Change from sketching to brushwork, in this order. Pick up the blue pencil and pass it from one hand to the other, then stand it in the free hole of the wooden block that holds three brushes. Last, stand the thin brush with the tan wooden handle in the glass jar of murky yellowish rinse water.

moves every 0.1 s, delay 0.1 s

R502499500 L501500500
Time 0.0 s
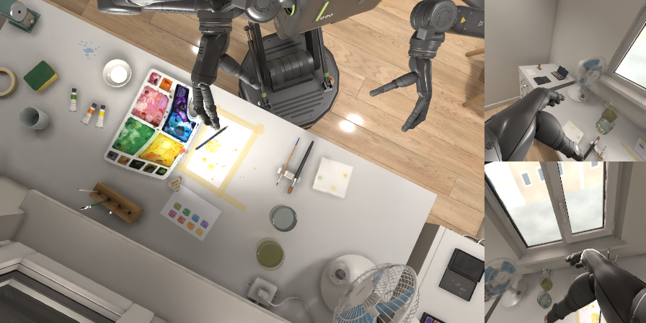C585 R495663289552564443428496430096t515488623i521606624m504606625r487607622l472604602e429679358 L592706297442563448435502576096t515512623i521394624m504394625r487393622l472396602e678698346

Rm500498500
Ri498500500m500481499r500489501l500498501
R501499500i496500500m500456485r500458494l502476507
Ri495500500m502444462r502436467l506446496
Rm502457456r503448447l507438468
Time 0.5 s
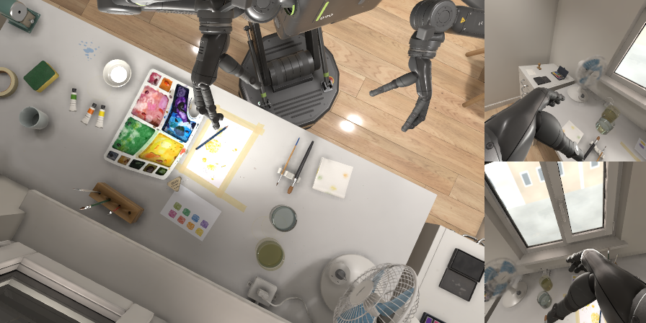C585 R495663289552564443428497430081t515488623i518606624m504563611r488565615l474579609e429679358 L592706297442563448435502576096t515512623i521394624m504394625r487393622l472396602e678698346

Ri498500500m502481468r502476454l504461454
Rm501495486r501496475l502487462
Rm500499493r500500493l500501484
Rm500500495l501500495
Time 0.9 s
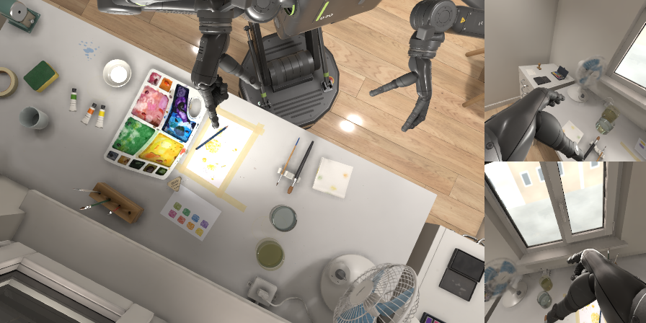C585 R495663289552564443428497430072t515488623i516605624m506543578r490540568l478539562e429679358 L592706297442563448435502576096t515512623i521394624m504394625r487393622l472396602e678698346

Rr500500498 Lm500502500
Rl501500498 Li498500500m500519499r500511501l500502501
Li496500500m500544485r500542494l502524507
Rl500500499 Li495500500m502556462r502564467l506554496
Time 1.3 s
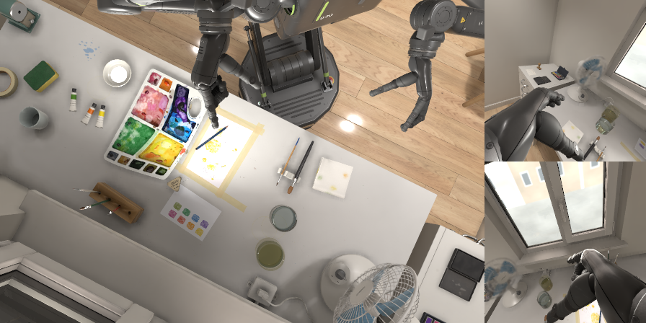C585 R495663289552564443428497430072t515488623i516605624m506544574r490540566l479539560e429679358 L592706297442563448435502576096t515512623i520394624m504405625r487399622l472397603e678698346

Lm502543456r503553448l507562468
Li498500500m502519468r502525453l504539454
Lm501505486l502513462
Lm500501494l500499483
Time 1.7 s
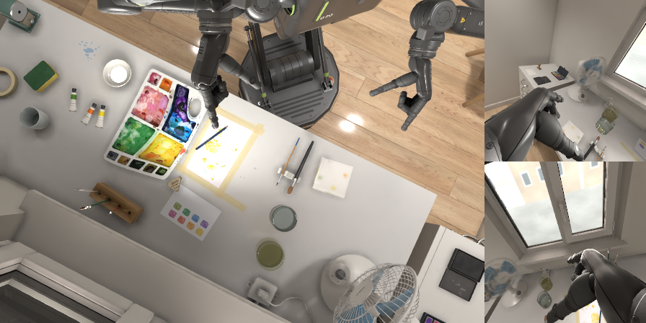C585 R495663289552564443428497430072t515488623i516605624m506544574r490540566l479539560e429679358 L592706297442563448435502576072t515512623i516395624m506456579r490460569l478461566e678698346

Li499501500m500500495r500500497l501500495
R500505495503501502500t500506501i499495501 Lt500494501i499506501l501500498
R497514487506502504500t500511501i499489501 Lt500489501i500511501
R494522479510503506500t500512501i500489501 Lt500488501i500514499l500500499
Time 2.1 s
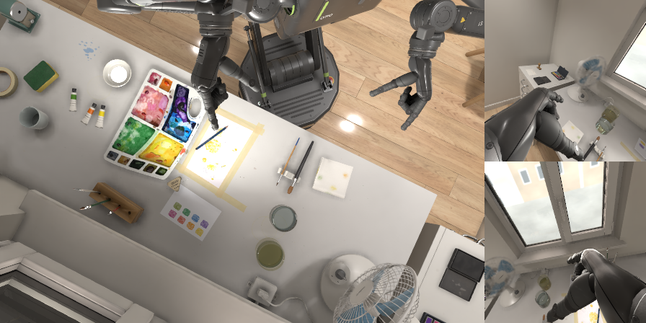C585 R494667287549568446427498431064t515493624i515600625m506544574r490540566l479539560e429678358 L592706297442563448435502576063t515507624i515401625m506456574r490460566l479461560e678698346

R492528474513503508500t500513500i500488500 Lt500489499i500513493
R490533474514503510500t500507501i500493501 Lt500490494i500513486
R488537475514504510500t500523500i501476500m500500497r500501498l500501498 Lt500488486i501512484
R486539478515504511500t500505500i500496500m501500500r500501500l501500500 Lt500489484i501510489
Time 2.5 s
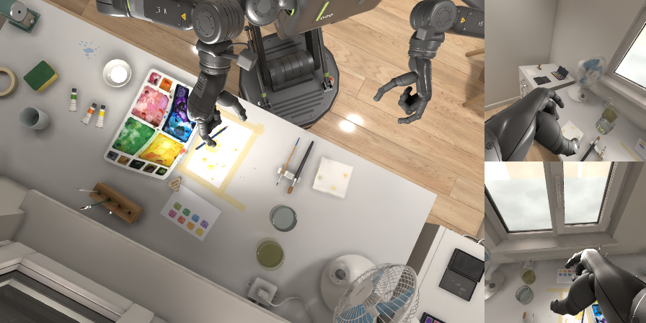C585 R490679278538582458425501434047t515505625i515589626m506544574r490540566l479539560e431674355 L592706297442563448435502576042t515494621i515418615m506456574r490460566l478461560e678698346

R485539481515503511500t501518498i501484498m500500498r500501499l500500499 Lt501490488i502510496
R484541484514503511500t500491499i500511499m500500502r500500501l500500501 Lt501489494i501510500
R482541487514503511500i500508500 Lt501490498i501510500
R481540490514503512500 Lt501489499i500505500
